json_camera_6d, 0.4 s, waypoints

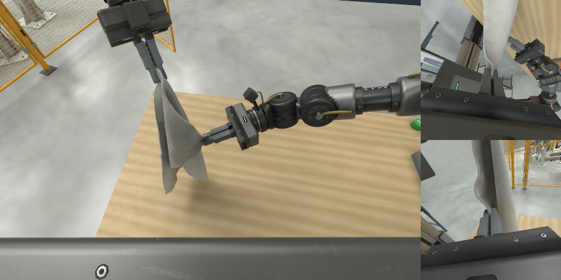R -10 -2 531, -93 36 3, -29 -81 51, 3. L -99 -124 396, 33 88 33, 86 -43 27, 3. Base. Head 0 58. Camera 821, 0 -53 -85
{"right": {"position": [-0.010, -0.002, 0.531], "rotation": [-0.204, -0.469, -0.860, -0.295, -0.808, 0.510], "gripper": 0.003}, "left": {"position": [-0.099, -0.124, 0.396], "rotation": [-0.383, -0.191, 0.904, 0.861, -0.428, 0.274], "gripper": 0.003}, "base": [0.000, 0.000, 0.000], "head": [-0.002, 1.012]}

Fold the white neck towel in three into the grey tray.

{"right": {"position": [0.009, -0.016, 0.525], "rotation": [-0.307, -0.434, -0.847, -0.266, -0.816, 0.514], "gripper": 0.000}, "left": {"position": [-0.100, -0.128, 0.399], "rotation": [-0.490, -0.156, 0.857, 0.770, -0.539, 0.342], "gripper": 0.000}, "base": [0.000, 0.000, 0.000], "head": [-0.002, 1.012]}
